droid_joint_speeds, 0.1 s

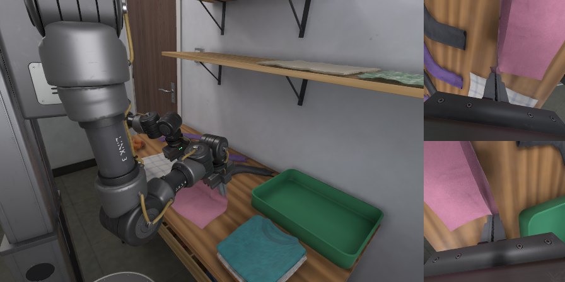R joints 1 4 -26 104 -1 -87 -74, 441 -118 86, 29 6 -96, 93 20 30, 2. L joints 11 16 -59 110 9 -97 -28, 377 87 97, 29 6 -95, -93 -19 -30, 2. Torso joints 935. Base. Camera 57 -663 585, 47 78 -41, 87 -49 5

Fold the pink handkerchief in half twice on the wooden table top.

[0.01, 0.00, 0.00, -0.01, 0.00, 0.00, 0.00, 1.00, -0.01, 0.00, 0.00, 0.00, -0.01, 0.00, 0.01, 0.96, 0.000, 0.000, 0.000, 0.00]
